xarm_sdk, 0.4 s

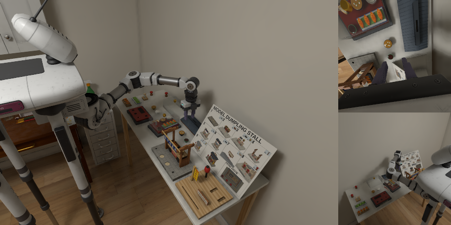R 784 -130 164, -1 1 -100, 100 -7 -1, 40. Base. Camera 156 -895 862, 44 70 -56, 85 -53 1
arm.set_servo_cartesian([784.3, -130.2, 164.1, -179.5, -0.3, 86.2])
arm.set_gripper_position(307)
base.move(0.0, 0.0, 0.0)

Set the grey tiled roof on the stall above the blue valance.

arm.set_servo_cartesian([859.0, -80.7, 125.2, -179.8, 0.0, 85.7])
base.move(0.0, 0.1, 0.0)
